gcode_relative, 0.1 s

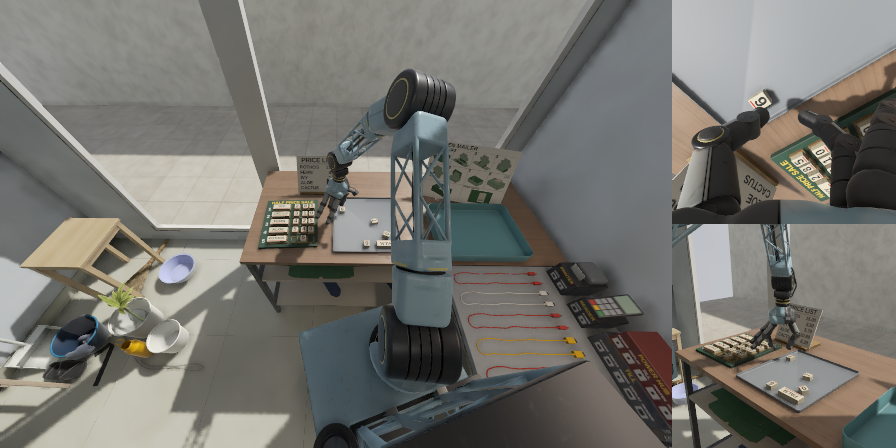R 758 -52 76, -1 3 -100, -60 80 3, 39, tips 0 -32 176, 30 122 159, 0 30 178, -30 124 158. Camera 13 181 908, 60 -18 -78, -29 -96 0

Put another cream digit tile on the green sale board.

G91 G1 X-14.0 Y-21.2 Z0.1 A0.0 B0.0 C-5.6 S38.8
